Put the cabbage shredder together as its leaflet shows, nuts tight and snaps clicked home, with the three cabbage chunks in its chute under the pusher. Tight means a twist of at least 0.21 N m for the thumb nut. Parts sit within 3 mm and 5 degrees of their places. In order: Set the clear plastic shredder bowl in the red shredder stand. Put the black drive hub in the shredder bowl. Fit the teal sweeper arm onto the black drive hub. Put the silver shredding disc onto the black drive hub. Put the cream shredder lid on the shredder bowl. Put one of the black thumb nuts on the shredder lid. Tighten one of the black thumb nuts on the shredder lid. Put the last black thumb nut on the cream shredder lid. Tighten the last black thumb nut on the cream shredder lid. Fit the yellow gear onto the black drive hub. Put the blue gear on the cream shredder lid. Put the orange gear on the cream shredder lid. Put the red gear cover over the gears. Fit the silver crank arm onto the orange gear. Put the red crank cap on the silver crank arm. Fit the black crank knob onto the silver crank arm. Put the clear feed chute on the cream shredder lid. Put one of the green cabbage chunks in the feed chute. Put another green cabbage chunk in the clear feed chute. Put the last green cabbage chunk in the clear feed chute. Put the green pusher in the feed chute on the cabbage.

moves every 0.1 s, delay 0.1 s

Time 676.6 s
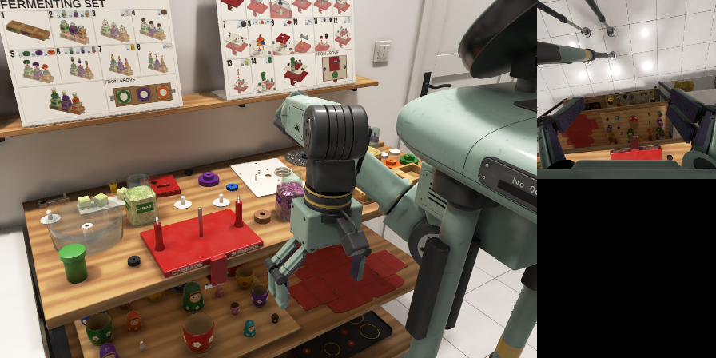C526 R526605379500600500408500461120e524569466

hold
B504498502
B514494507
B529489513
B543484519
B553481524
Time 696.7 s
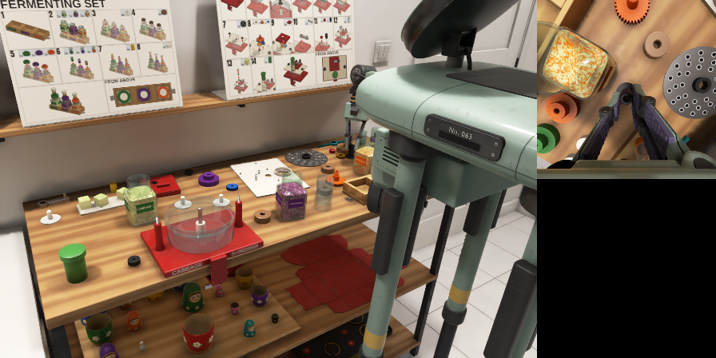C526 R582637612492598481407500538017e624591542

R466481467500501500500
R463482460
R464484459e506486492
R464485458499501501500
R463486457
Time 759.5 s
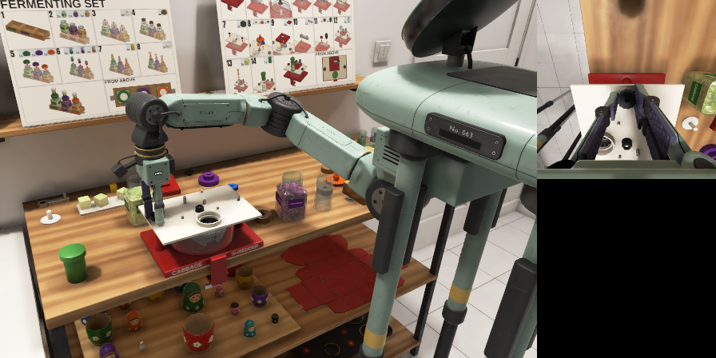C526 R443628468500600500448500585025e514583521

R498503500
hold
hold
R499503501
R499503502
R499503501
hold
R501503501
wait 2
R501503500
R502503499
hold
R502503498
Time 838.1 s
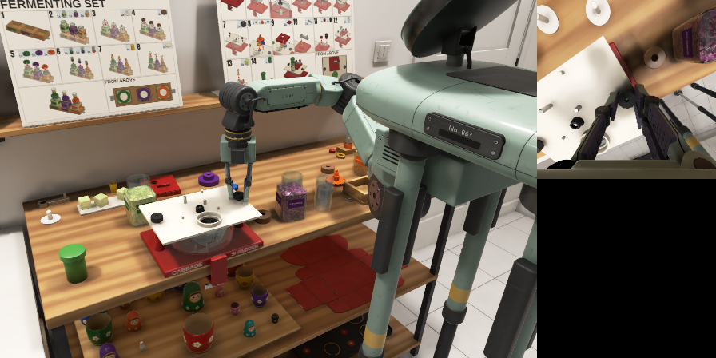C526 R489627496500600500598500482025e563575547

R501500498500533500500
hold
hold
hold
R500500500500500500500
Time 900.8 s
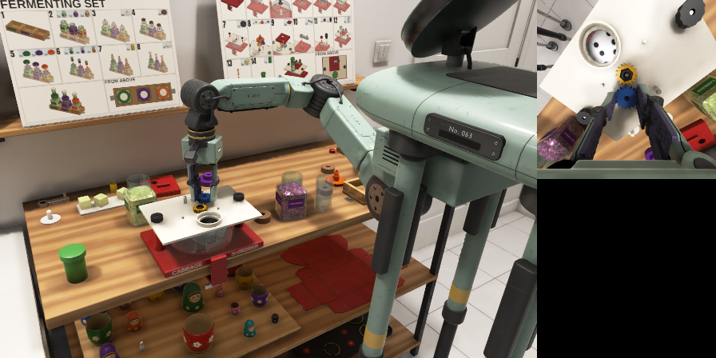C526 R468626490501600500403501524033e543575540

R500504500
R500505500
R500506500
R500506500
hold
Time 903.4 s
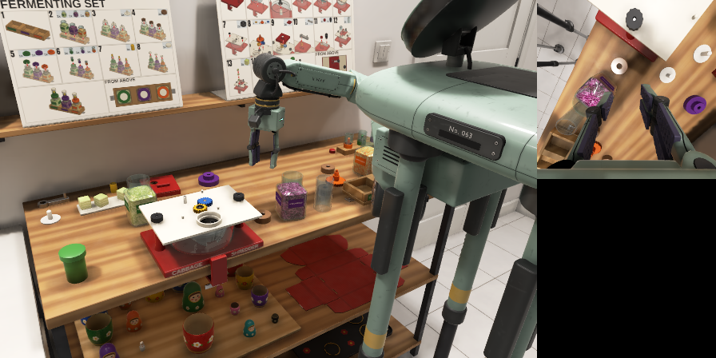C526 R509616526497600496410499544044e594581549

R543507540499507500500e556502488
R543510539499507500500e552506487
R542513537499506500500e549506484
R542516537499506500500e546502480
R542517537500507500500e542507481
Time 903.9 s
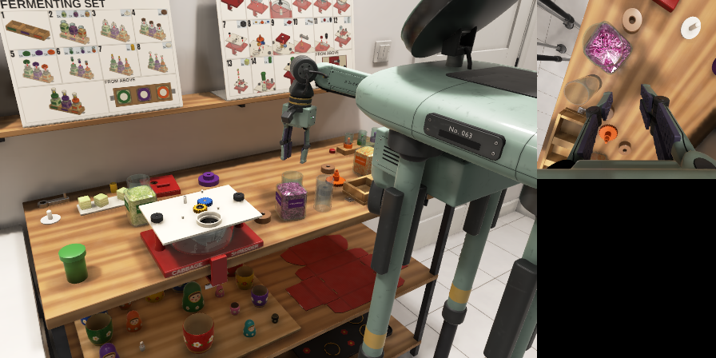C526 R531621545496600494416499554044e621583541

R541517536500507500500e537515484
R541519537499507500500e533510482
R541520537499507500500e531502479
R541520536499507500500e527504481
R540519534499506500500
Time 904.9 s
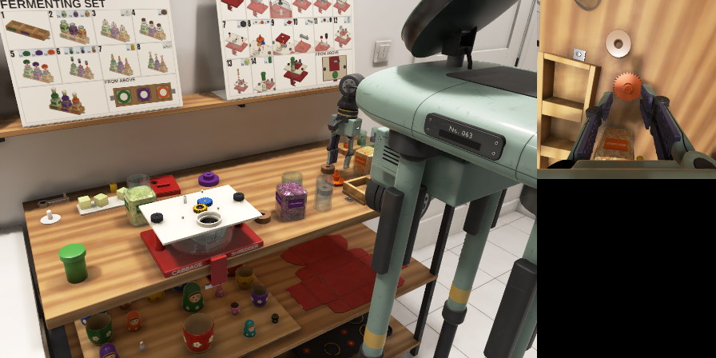C526 R566637574493599492427500569044e643593528

hold
hold
hold
R499508500
R498515500
R498520500
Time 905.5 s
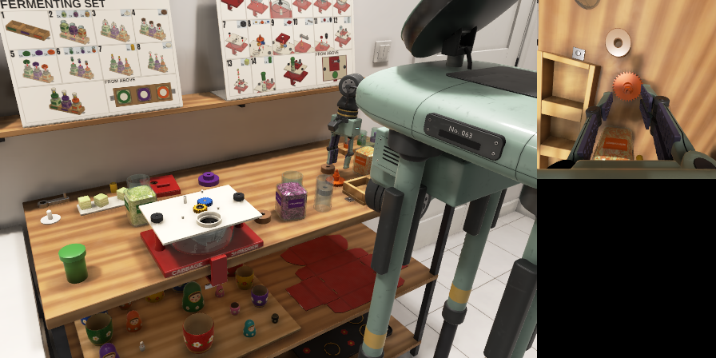C526 R566639574493599493427500569044e643594528

R499520500
R499519500
R499515500500501500500
R499509500
hold
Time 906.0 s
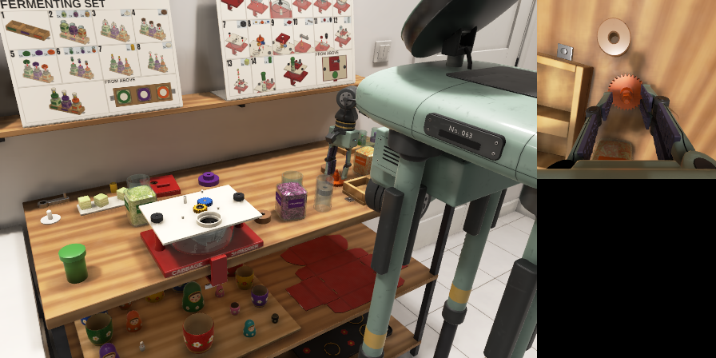C526 R565648574493599492428500569044e644598528

hold
R500500500
R500500500500500501460
R500500500500500501460
R500500500500500500460
R500500500500500500461
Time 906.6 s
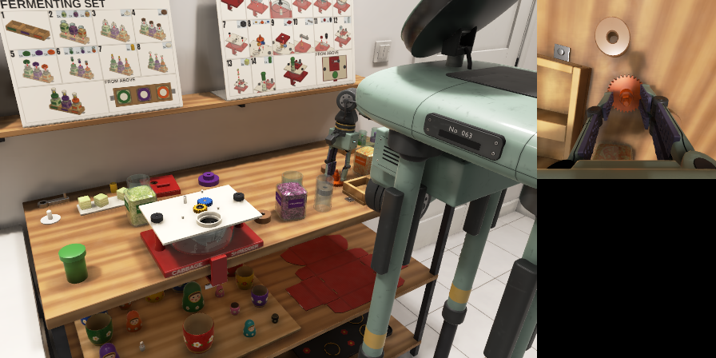C526 R565648574492599492428500569039e644599528

hold
R500500500500500500500
hold
hold
hold
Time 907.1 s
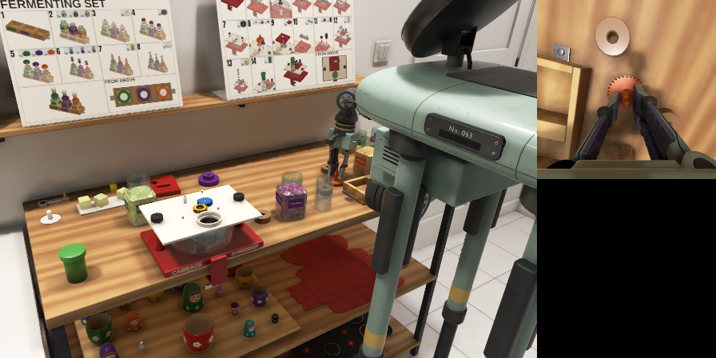C526 R565648574493599492428500569020e644599528

hold
hold
hold
R499489499
R496477497
R487472490
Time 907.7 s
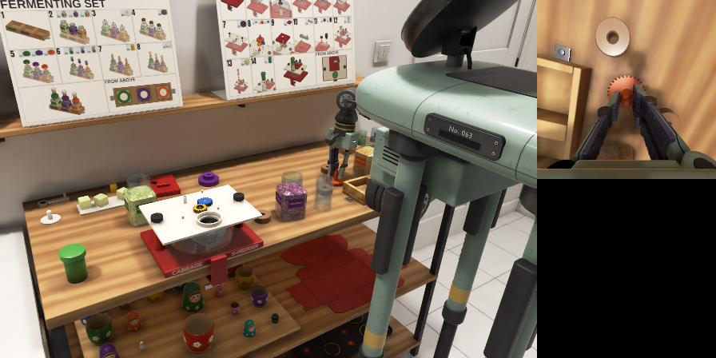C526 R565647574493599492428500569020e644598528

R476473482500501500500
R466476475500502500500
R461477472500502500500
R460479471500502500500
R459480470499502500500
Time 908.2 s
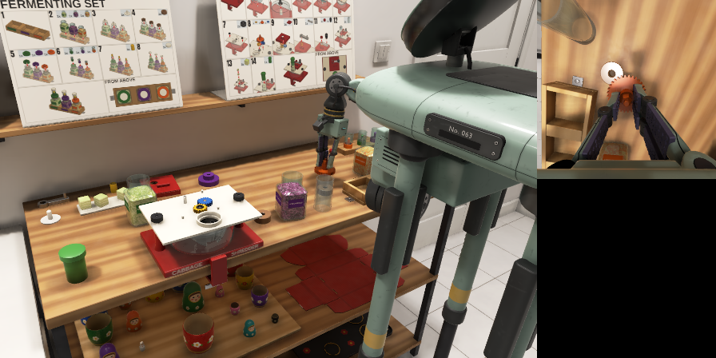C526 R552634565493600493430500571020e637589532

R458481469499503501500
R457482468
R458484469500502500500
R457484469500502500500
R457485468500503501500e462492514
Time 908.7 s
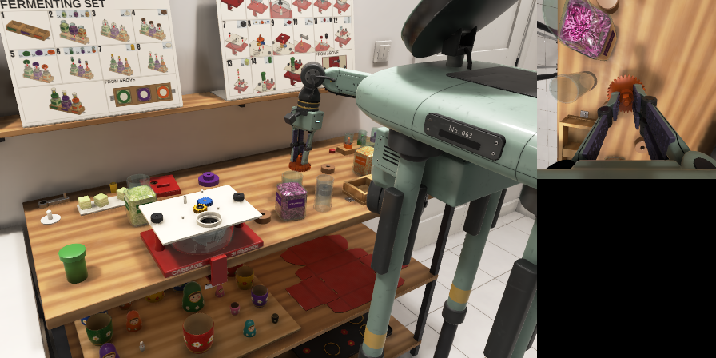C526 R530624550493600493432500574020e622579539

R458486468e460496514
R458488467499502501500e457494512
R458489467499502500500e453498512
R458492466500503500500e452498509
R458495466e452496505
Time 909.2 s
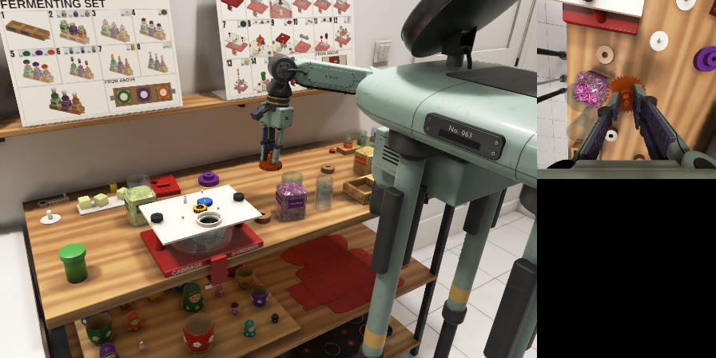C526 R505617531492599493436500577020e595575547

R459496465500502501500e450501504
R459496465500502501500e450502502
R459497465500502501500e450499497
R459497465500502501500e448504495
R459498464499502501500e448505492
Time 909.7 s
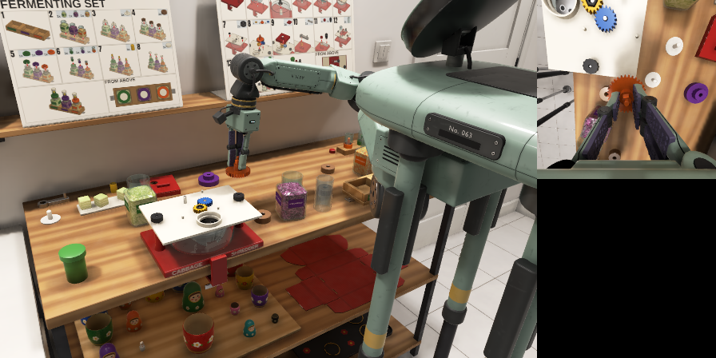C526 R485615516492600494439500579020e574574548

R458500464499503501500e450499487
R458503464
R459505465501502501500
R464507469501502501500e459503482
R470508475e463514487
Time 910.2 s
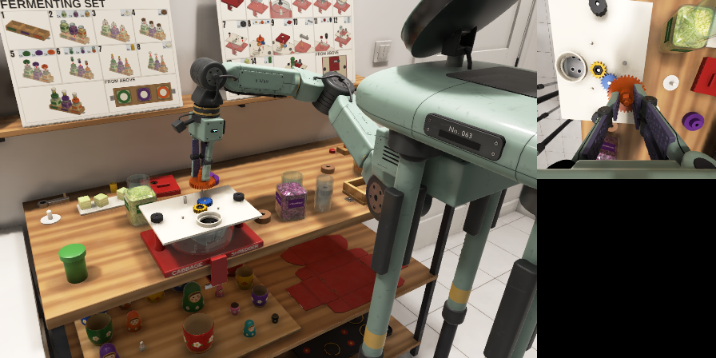C526 R464616498492599494442500581020e548574541

R483506486e478514494
hold
R500500500500501500500
hold
hold
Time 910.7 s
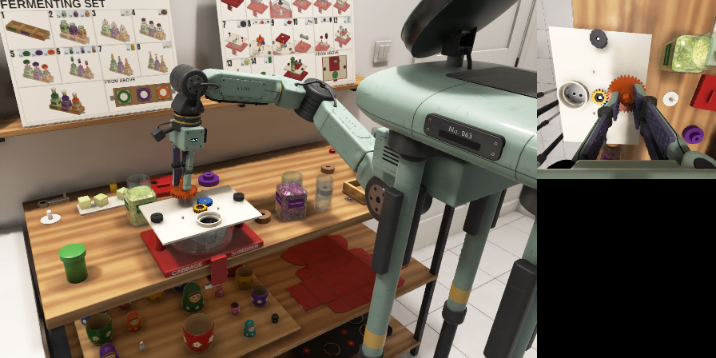C526 R455618491491599495443500582020e537578538

hold
R501502500
R501504499
R501505499
R500504500
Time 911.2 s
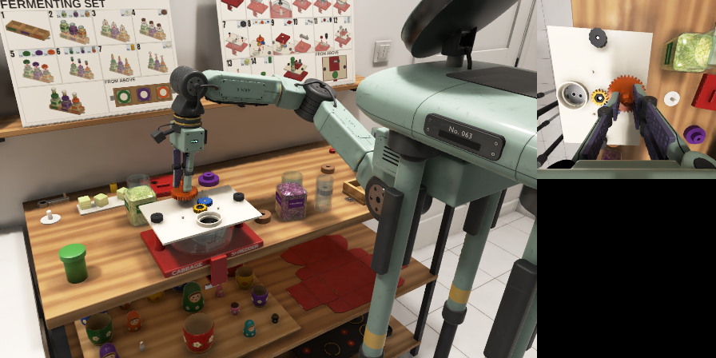C526 R456619491492599495443500582020e538578538

R500504500
R500504500
R500504500
R500504500
R500505500
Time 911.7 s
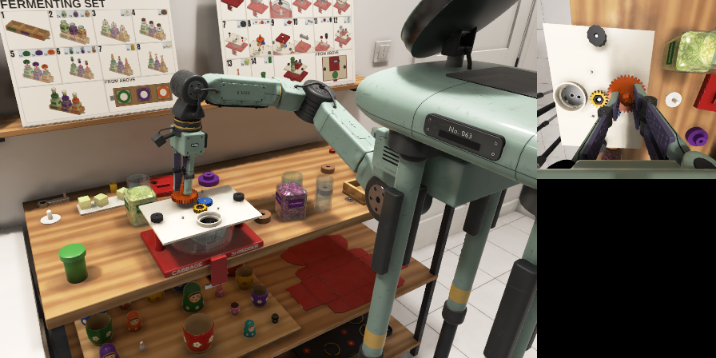C526 R456621491492599495443500582020e538579538

R500506500
R500506500
R500505500
R500505500
R500505500
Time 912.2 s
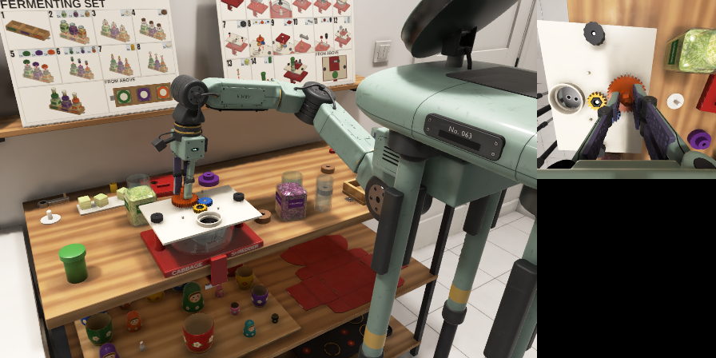C526 R456624491491599495443500582020e538580539

hold
hold
R500501500
hold
R500501500500500500511
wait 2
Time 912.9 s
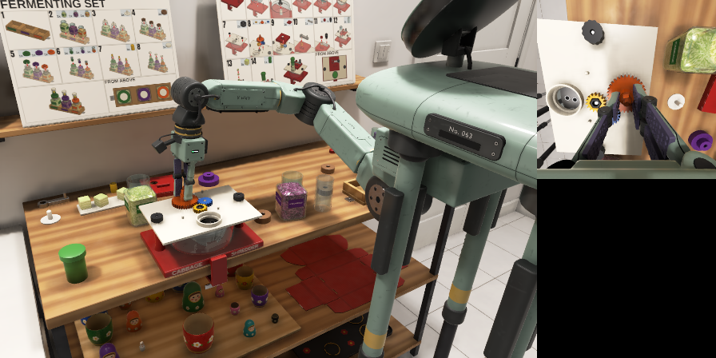C526 R456625491491599494443500582020e538581539

hold
hold
hold
R501489501
R502478501
R502472501
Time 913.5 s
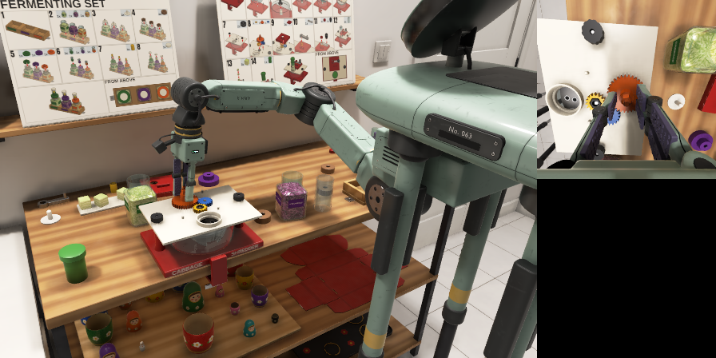C526 R456624491491599494443500582031e538580539

R502473501
R501478501
R500482501
R500490500
hold
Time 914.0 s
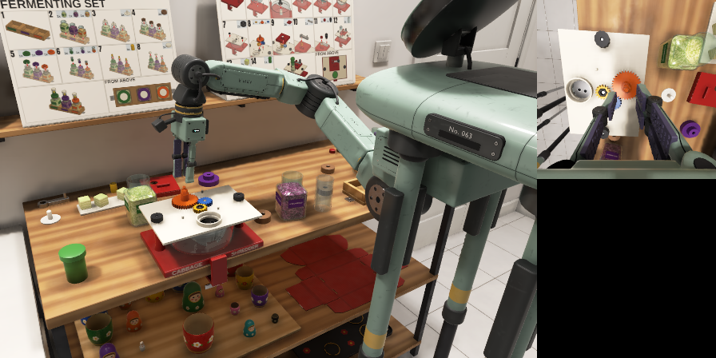C526 R456611492491599494443500582031e538574537

R500500500
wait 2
B500502500
B499505500
B498508500
B498512500
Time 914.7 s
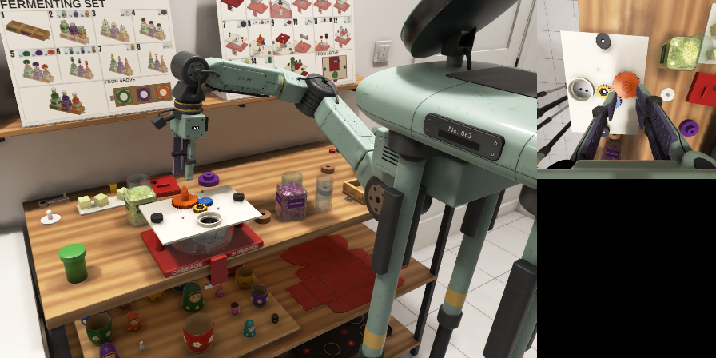C526 R456611491491599494443500582031e538574536

B498516500
B497519500
B496522500
B496526500
B496528500
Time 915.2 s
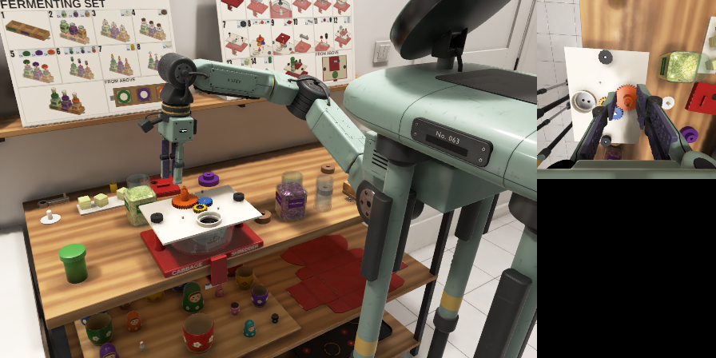C526 R449611485491599494443500582031e529574529

B495531500
B494534500
B494536500
B494538500
B494540500
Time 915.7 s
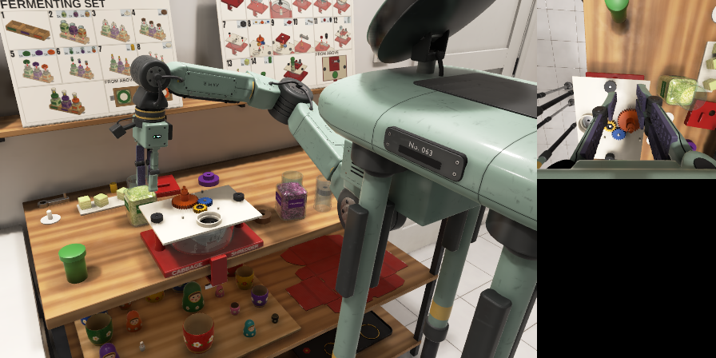C526 R437611475491599494443500582031e518574520

B493543499
B493544500
B493546500
B493547500
B492546500
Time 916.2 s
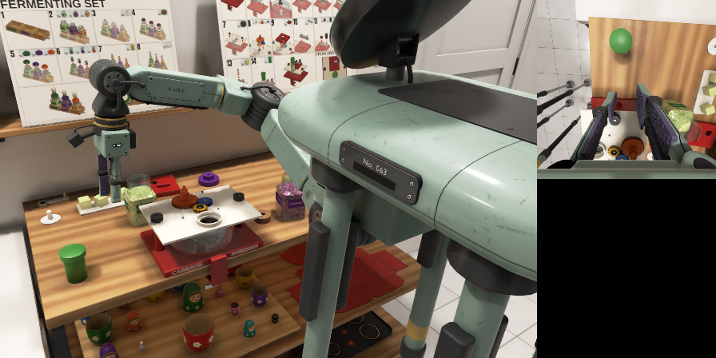C526 R418611459491599494443500582031e498574502

B492546500
B492548500
B493548499
B493548500
B493546500
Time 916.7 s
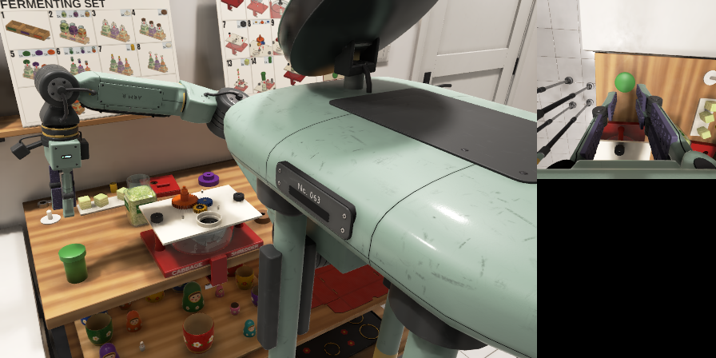C526 R399611443492599495444500583031e479574487

B492546500
B493543500
B493543500
B494541500
B494540499
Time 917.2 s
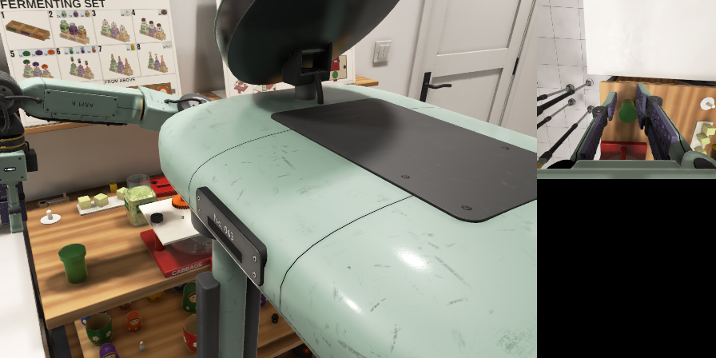C526 R383611429491599495443500582031e465574475

B494536500
B494534500
B495532500
B495530500
B496526500
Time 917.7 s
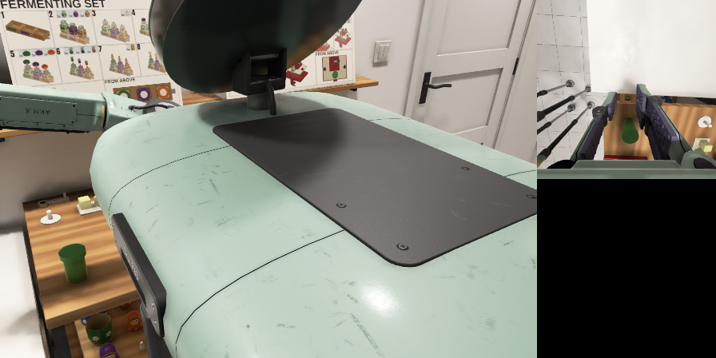C526 R367611416492599495444500583031e448574460

B496523500
B497520500
B497516500
B498513500
B499509500
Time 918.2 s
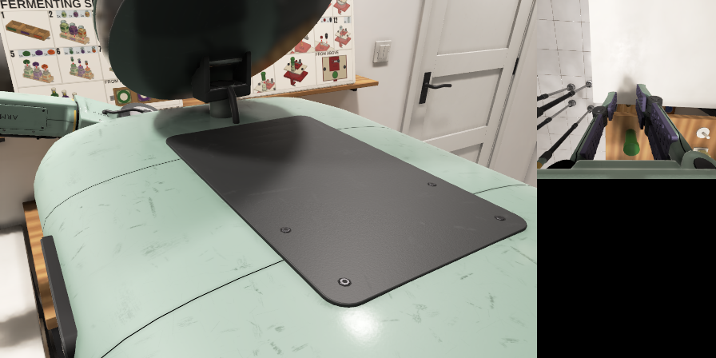C526 R359611410492599495444500583031e441574455

B499506500
hold
hold
hold
hold
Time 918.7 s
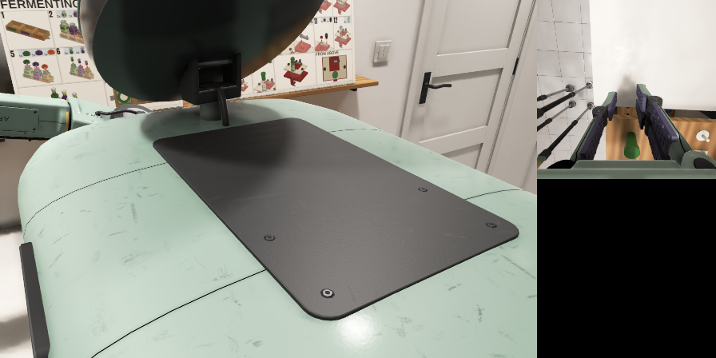C526 R358611408491599495444500583031e439574453

hold
R501500503500501500540
R508501517501506500540
R516502533502513500540
R522503544503517501540
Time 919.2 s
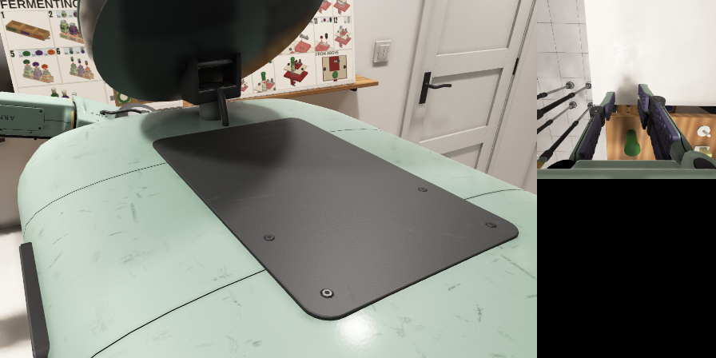C526 R360611413491600496449499586040e441574454

R523503548503518501540
R524503551503519501540
R523503550503519501540
R524504551503519502540
R524504550502518502540
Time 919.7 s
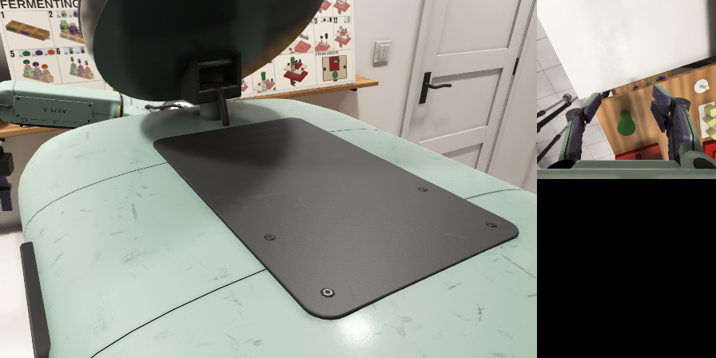C526 R372613438489599504480493598084e461573461

R523503551502519502500
R523503552503519502500
R523503550503519503500
R523504551503519504500
R523504552503519504500
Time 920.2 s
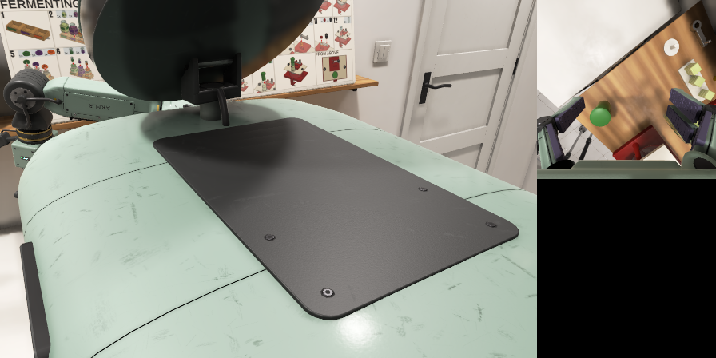C526 R386615466486598513517489598119e483574464

R523504552503518504500
R522503551503518504500
R522504552502519505500
R522504551502518505500e520509501
R522505551503518505500
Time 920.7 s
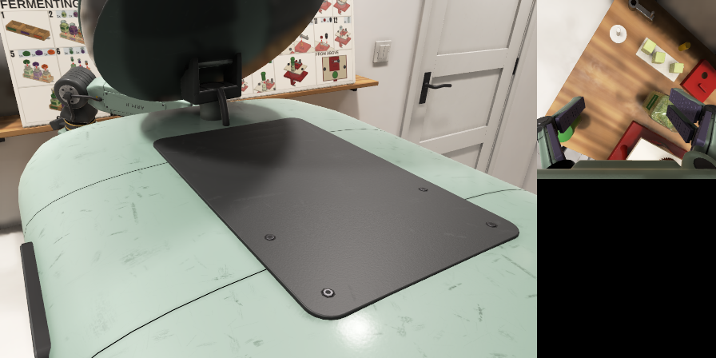C526 R397616490485597521546488588119e493576464

R522506552503518506500
R522508550502518507500
R521512546502518507500
R521517544502519507500
R521522540501518508500
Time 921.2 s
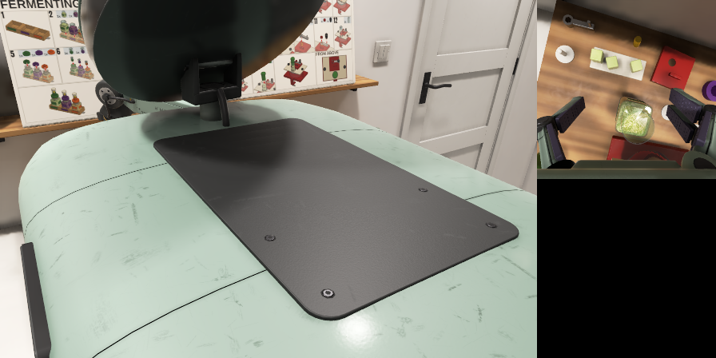C526 R410622517482594531575493565119e503582464

R523527537501517508500
R524531535501515506500
R525533536500513504500
R521531540499510503500
R517526545499507501500
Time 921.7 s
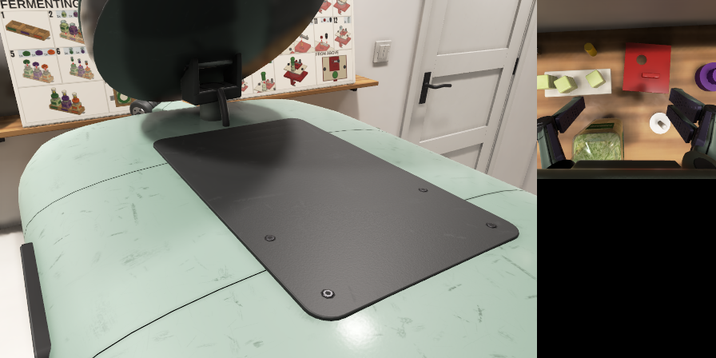C526 R423637536482592535590501544119e509592465

R510519543499505499500
R505513538500503498500
R501507523500502498500
R500502509
hold
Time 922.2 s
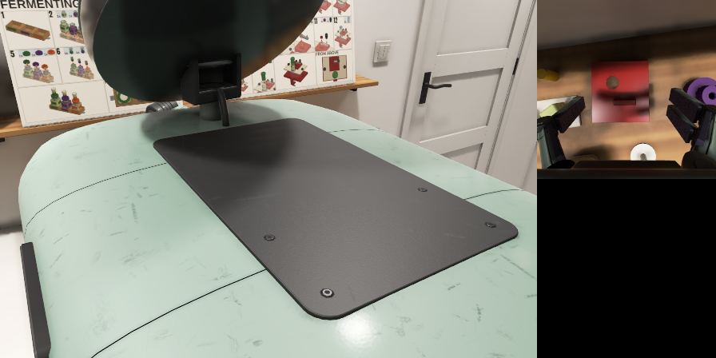C526 R426644551485593534592500539119e501596468

hold
R499500500
hold
R499500500
R499500500
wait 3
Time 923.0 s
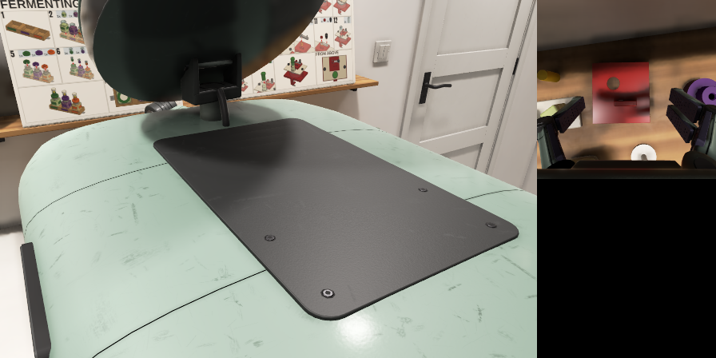C526 R426644551485593535592500539119e501596469

R495506499500499500500
R491513498500498500500
R491520500
R495520503
R498519505
R499516504
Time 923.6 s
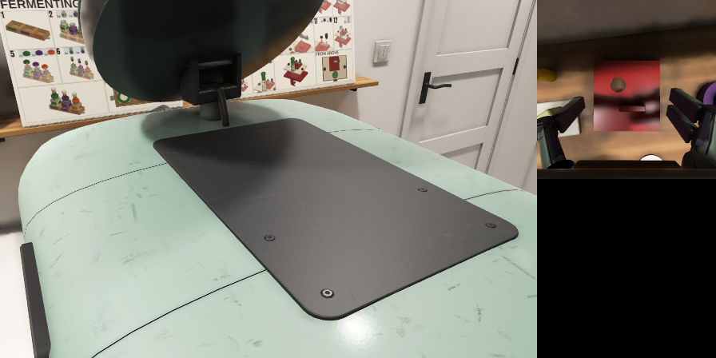C526 R423651552485593534591500541119e498600470

R499510502
hold
R500500500
hold
hold
hold
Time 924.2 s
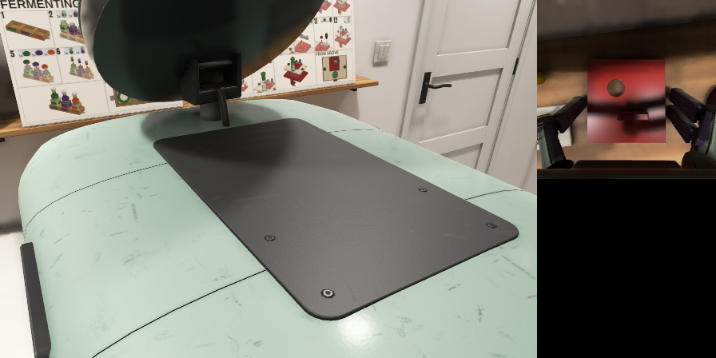C526 R423655553485593534591500541119e498602470

hold
R501500500
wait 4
R500501500
R500502500
R500503500
R500504500
R500500500
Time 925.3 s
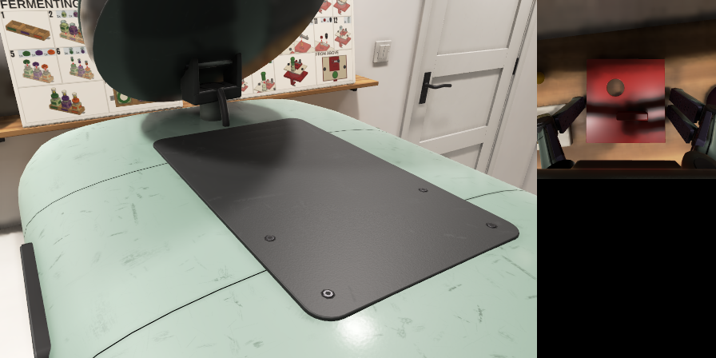C526 R423655553485593535591499541120e498602470

hold
hold
hold
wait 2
R500497500500500500460
R500495500500500500460
